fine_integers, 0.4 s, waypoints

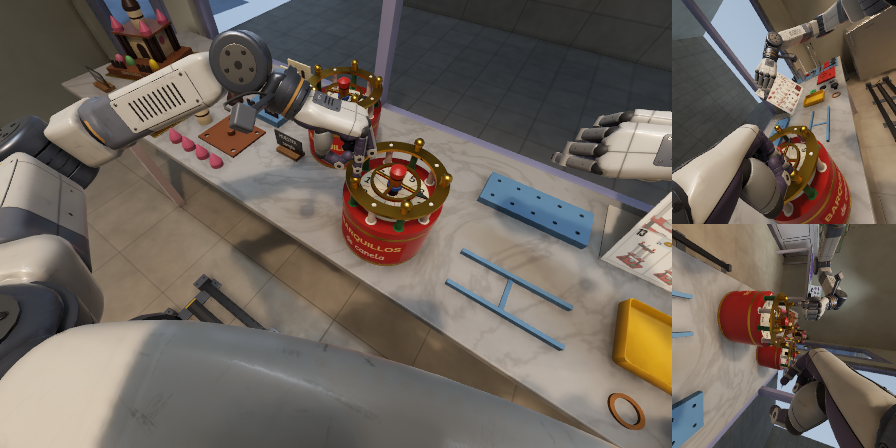R 503 -256 271, 75 13 -65, -17 98 0, 19, tips 15 23 124, 16 71 126, 7 44 74, -10 40 66, -22 39 60. L 434 69 225, -4 -31 -95, -18 94 -29, 0, tips 22 -44 80, 17 -47 124, 6 -44 74, -10 -40 67, -22 -39 60. Camera 117 18 550, 53 14 -84, 26 -97 0
50251,-25568,27121,-1974,22660,927,1885,1495,2338,12419,1551,7070,12575,659,4378,7442,-997,4035,6627,-2166,3866,5957,43371,6878,22465,2725,-30292,4703,0,2151,-4410,8019,1735,-4736,12439,617,-4362,7446,-1027,-3985,6654,-2212,-3880,5954

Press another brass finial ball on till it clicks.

50261,-25566,27099,-1975,22661,923,1820,1509,2299,12421,1545,7107,12576,657,4392,7450,-1001,4052,6594,-2147,3922,5936,43440,6875,20812,2692,-30286,4656,0,2147,-4407,8009,1722,-4767,12449,615,-4362,7437,-986,-3962,6677,-2177,-3891,6023
